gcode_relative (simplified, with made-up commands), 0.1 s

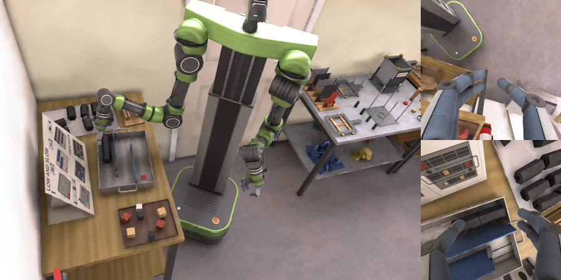R 272 -578 135, -14 -21 -97, -93 -30 20, 92, tips 0 -55 145, 12 54 147, -12 54 146. L 340 222 156, 0 0 -100, 64 77 0, 21, tips 0 20 146, 12 -18 146, -12 -19 147. Base. Camera 1253 71 1484, -65 -6 -76, -27 95 16

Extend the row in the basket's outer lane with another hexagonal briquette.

T1 G91 G1 X-16.5 Y-22.5 Z2.4 A0.3 B-0.4 C-5.2 S92.8
T2 G91 G1 X0.0 Y0.0 Z0.0 A0.0 B0.0 C0.0 S20.5
